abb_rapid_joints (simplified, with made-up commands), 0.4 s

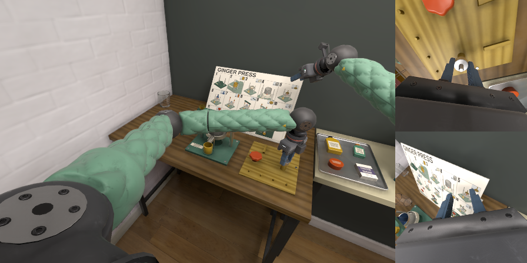R joints 84 3 -68 57 -104 51 -5, 1059 249 319, 47 65 -60, 81 -58 1, 39. L joints 68 37 -72 98 -108 96 130, 803 142 52, 0 0 -100, 95 -31 0, 29. Torso joints 721. Base. Head 41 35. Camera 135 61 610, 61 53 -58, 65 -76 -1
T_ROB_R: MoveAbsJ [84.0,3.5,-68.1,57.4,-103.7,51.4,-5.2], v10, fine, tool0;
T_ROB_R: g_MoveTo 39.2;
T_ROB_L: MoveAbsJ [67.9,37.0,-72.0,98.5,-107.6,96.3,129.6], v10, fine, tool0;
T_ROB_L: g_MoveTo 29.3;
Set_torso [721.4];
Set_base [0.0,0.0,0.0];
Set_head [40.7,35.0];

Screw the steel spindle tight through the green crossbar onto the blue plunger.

T_ROB_L: MoveAbsJ [68.4,37.1,-71.7,98.8,-107.0,97.0,129.8], v20, fine, tool0;
T_ROB_L: g_MoveTo 23.4;
